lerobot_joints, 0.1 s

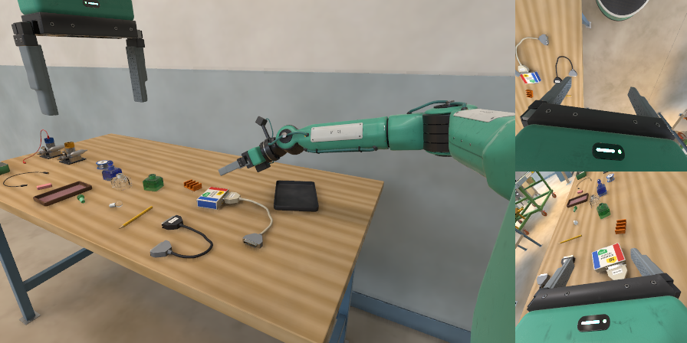R joints 70 73 -81 79 -64 21 -23, 739 -559 129, 83 26 -49, 20 -96 -17, 110. L joints 121 -1 -96 64 121 -98 66, 583 -109 404, 0 0 -100, 0 100 0, 110. Torso joints 612. Camera 190 96 457, 53 -76 -37, -82 -57 -1
{"right_j1.pos": 70.1, "right_j2.pos": 72.9, "right_j3.pos": -81.2, "right_j4.pos": 78.6, "right_j5.pos": -63.8, "right_j6.pos": 21.1, "right_j7.pos": -22.7, "right_grip.pos": 100, "left_j1.pos": 120.9, "left_j2.pos": -1.4, "left_j3.pos": -95.8, "left_j4.pos": 64.1, "left_j5.pos": 120.5, "left_j6.pos": -97.7, "left_j7.pos": 66.1, "left_grip.pos": 100, "t1.pos": 612.1}

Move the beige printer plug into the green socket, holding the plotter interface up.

{"right_j1.pos": 71.5, "right_j2.pos": 71.7, "right_j3.pos": -83.2, "right_j4.pos": 77.1, "right_j5.pos": -69.2, "right_j6.pos": 24.7, "right_j7.pos": -24.0, "right_grip.pos": 100, "left_j1.pos": 120.9, "left_j2.pos": -1.4, "left_j3.pos": -95.8, "left_j4.pos": 64.1, "left_j5.pos": 120.5, "left_j6.pos": -97.7, "left_j7.pos": 66.1, "left_grip.pos": 100, "t1.pos": 612.1}
